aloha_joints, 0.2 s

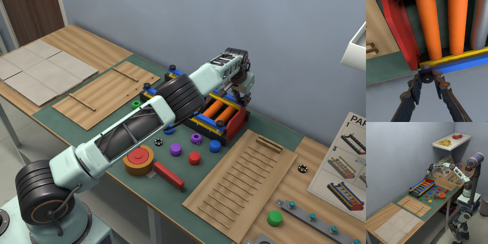R joints 25 66 43 54 -46 46 11, 813 -80 113, 45 1 -89, -3 100 0, 28. Torso joints 370. Base. Camera -100 -461 924, 57 42 -70, 61 -79 2
[0.432, 1.159, 0.743, 0.935, -0.800, 0.805, 0.199, 0.20, 0.370, 0.000, 0.000, 0.000]

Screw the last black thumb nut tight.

[0.427, 1.156, 0.733, 0.938, -0.806, 0.797, 0.213, 0.00, 0.370, 0.000, 0.000, -0.001]
